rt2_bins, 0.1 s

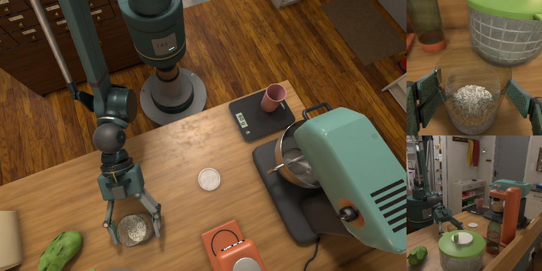R 928 -339 58, 84 -15 -52, -17 -98 0, 116. Camera 948 -135 806, -30 13 -95, 38 92 1

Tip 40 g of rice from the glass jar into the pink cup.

0 128 128 128 128 128 128 137
